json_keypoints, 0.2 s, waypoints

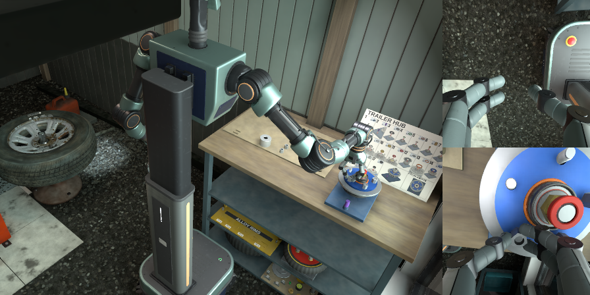R 419 -573 982, 2 -8 -100, 25 -96 8, 10, tips 0 -13 145, 12 12 146, -12 16 146. L 105 330 659, -2 12 -99, -8 -99 -12, 30, tips 0 24 145, 12 -23 147, -12 -23 147. Base. Camera -888 -794 2028, 64 45 -62, 61 -79 6
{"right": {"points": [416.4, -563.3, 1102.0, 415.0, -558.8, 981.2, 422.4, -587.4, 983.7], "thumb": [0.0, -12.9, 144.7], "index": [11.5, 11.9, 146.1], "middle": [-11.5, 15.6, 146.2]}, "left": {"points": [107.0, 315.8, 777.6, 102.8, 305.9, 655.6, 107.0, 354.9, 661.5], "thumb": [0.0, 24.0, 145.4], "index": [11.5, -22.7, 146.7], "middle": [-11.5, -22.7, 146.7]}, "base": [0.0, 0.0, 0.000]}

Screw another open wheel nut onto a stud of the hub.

{"right": {"points": [421.4, -564.7, 1102.6, 421.0, -564.7, 982.2, 416.0, -584.0, 983.9], "thumb": [0.0, -4.1, 140.9], "index": [11.5, 4.5, 143.2], "middle": [-11.5, 9.8, 144.0]}, "left": {"points": [106.4, 315.5, 777.8, 102.4, 305.6, 655.7, 106.6, 354.8, 661.7], "thumb": [0.0, 24.3, 145.5], "index": [11.5, -23.0, 146.8], "middle": [-11.5, -23.0, 146.8]}, "base": [-0.2, 0.1, 0.000]}
